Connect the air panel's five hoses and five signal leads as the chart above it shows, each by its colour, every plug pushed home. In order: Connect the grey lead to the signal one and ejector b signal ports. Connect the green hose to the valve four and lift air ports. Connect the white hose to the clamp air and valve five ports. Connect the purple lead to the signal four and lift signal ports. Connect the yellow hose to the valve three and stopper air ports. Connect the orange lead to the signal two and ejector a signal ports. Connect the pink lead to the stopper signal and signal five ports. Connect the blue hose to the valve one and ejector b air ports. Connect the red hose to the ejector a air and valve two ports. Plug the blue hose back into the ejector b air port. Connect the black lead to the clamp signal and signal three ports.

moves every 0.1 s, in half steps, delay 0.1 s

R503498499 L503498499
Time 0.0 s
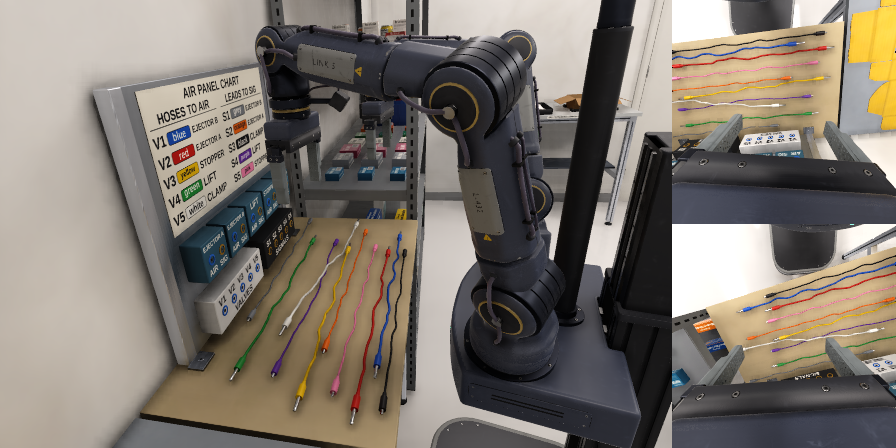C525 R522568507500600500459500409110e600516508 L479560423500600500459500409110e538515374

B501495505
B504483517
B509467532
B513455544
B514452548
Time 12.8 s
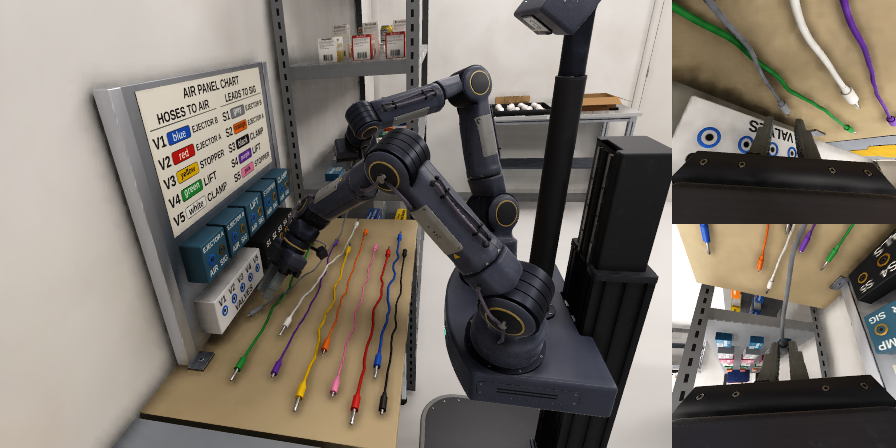C525 R503585536485571569402500479012e583534527 L444637455441575470545500411028e522550423

L481528488
L485522490
L487518491
L493510496
hold
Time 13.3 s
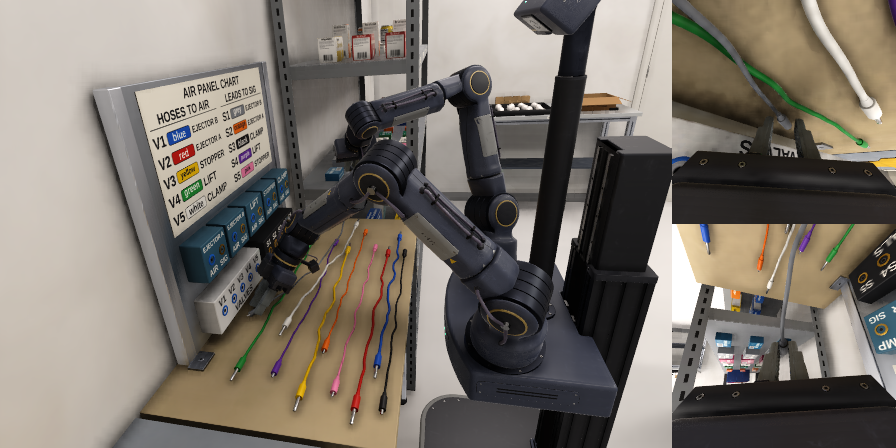C525 R503585536485571569402500479012e583534527 L439645452442577472543500410028e517554423

hold
L503498499500500500472
hold
hold
hold
hold
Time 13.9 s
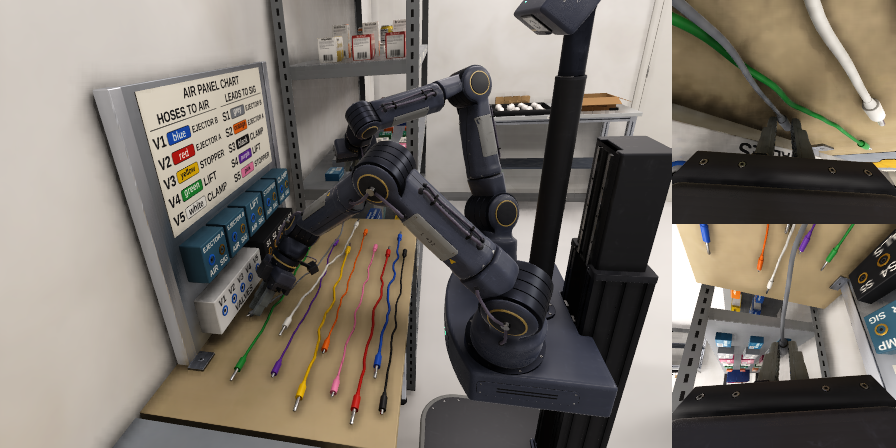C525 R503585536485571569402500479012e583534527 L438645452442577472543500410012e517555423

hold
hold
hold
hold
R487510487500498500500 L513480506500502500500
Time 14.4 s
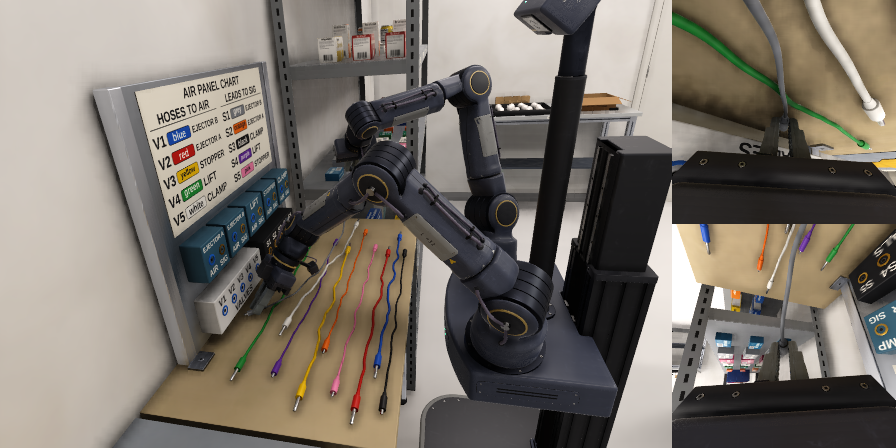C525 R503585536485571569402500479012e583534527 L438645452442577472543500410012e517555423

R469524473500494500500 L529462511500504500500
R460534465500482500500 L538448508503512502500
R460540463497468501500 L543442499505518503500
R460542463496462500500 L541438488505522503500
R457544463496462500500 L537436483505524503500
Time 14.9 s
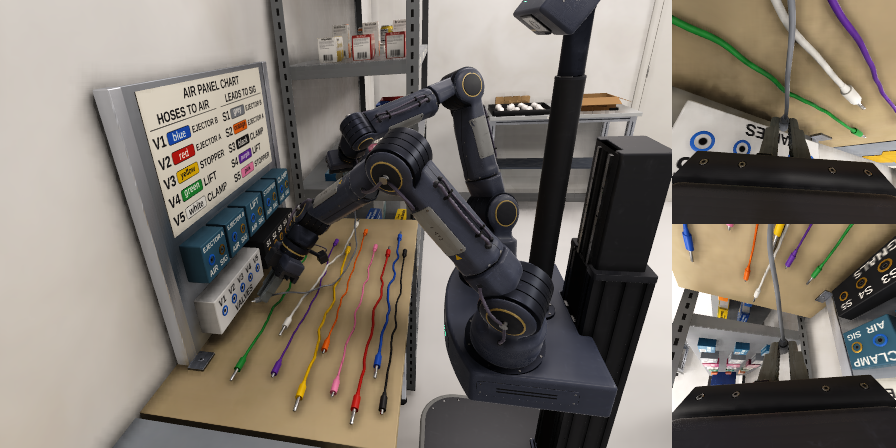C525 R495592530477571567406501467012e578534524 L445636454439576479536502407012e524547418

R454546464497462501500 L528436482505524503500
R454546464497462501500 L524432485505524503500
R451544462498462499500 L520432491506524502500
R450544456498462499500 L513432499506522502500
R449546453500462500500 L508434505507522500500
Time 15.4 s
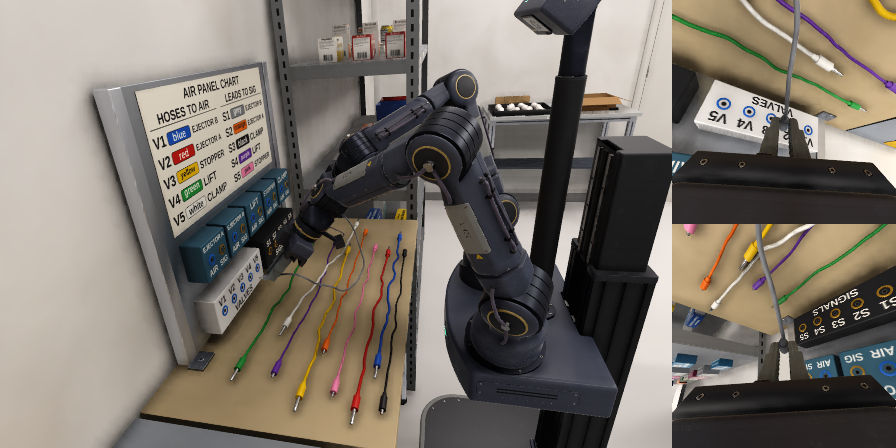C525 R481606519455573552425501434012e571536524 L453617450434575499512509401012e541538398

R450544449499462502500 L508434514506520499500
R447542442501462503500e457518496 L504436524506520499500
R445542441501462503500 L500440531506520499500
R446542440501464503500 L492448535506522499500
R449540442501464503500 L485456538506522499500
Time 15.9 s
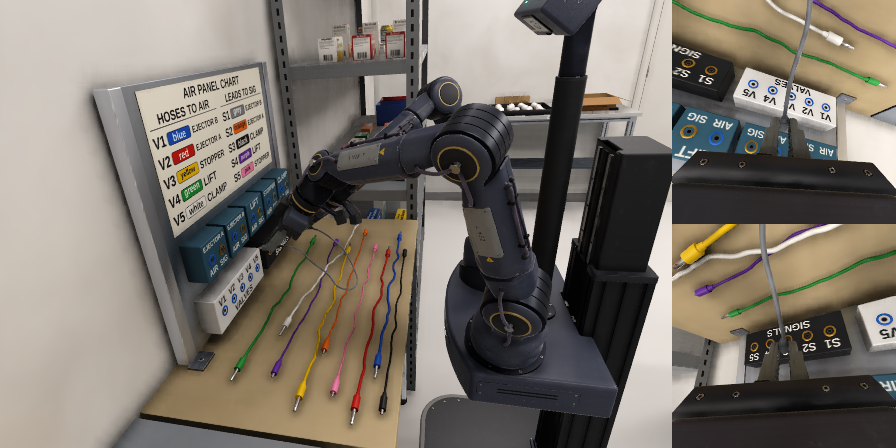C525 R466618505440572533452501412012e559541521 L453600455436575515493514401012e544537393

R450536452501468503500 L477470535506518499500
R454530468500472504500 L473484531504514498500
R461522482501478503500 L474496522503512499500
R471516493499484502500 L477504514502508501500
R485506498499492502500 L487504509
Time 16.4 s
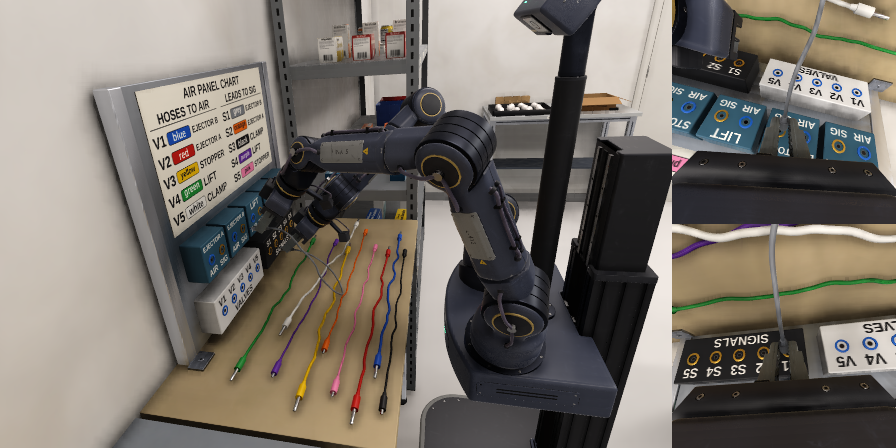C525 R454627495432571519474501403012e552545520 L447595463440576526480517404012e539539394

R497502501
L503498499500500500500
hold
hold
hold
